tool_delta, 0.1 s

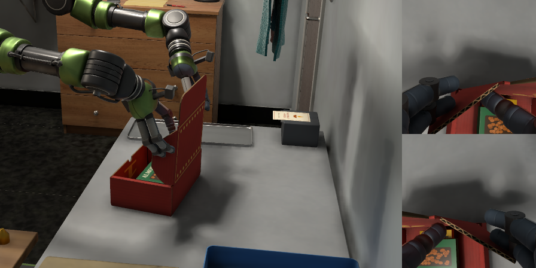R -54 513 1181, 49 87 5, -26 20 -94, 40, tips 0 -32 146, 12 24 146, -12 28 147. L 16 514 1417, 40 87 -30, -27 -21 -94, 22, tips 0 20 145, 12 -18 146, -12 -20 146. Camera 1486, 1 38 92, 100 -3 0

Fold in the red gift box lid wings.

R500500500500500500496t500503500i500500500m500497499 L499500500500500500511t500507501i500493501m500495500
